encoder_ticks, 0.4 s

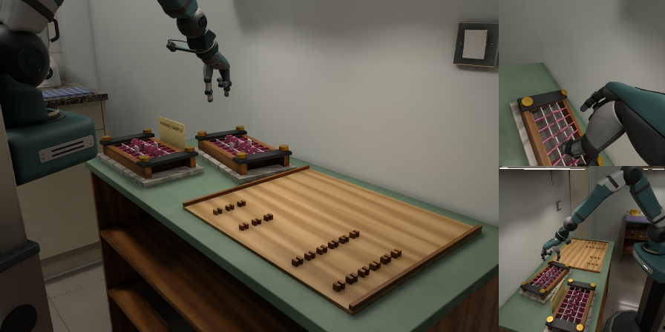R joints 6 29 107 5 0, 648 -42 1034, 3 -1 -100, 100 -9 3, 41, tips 15 8 124, 15 85 125, 6 44 74. Torso joints 703. Base. Camera -422 -719 1254, 83 45 -33, 47 -88 -1
2111,2373,3269,2108,2045,41,15,8,124,15,85,125,6,44,74,703,0,0,2048

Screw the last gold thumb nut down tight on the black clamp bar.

2144,2226,3466,2075,1988,41,15,8,124,15,85,125,6,44,74,703,0,0,2048
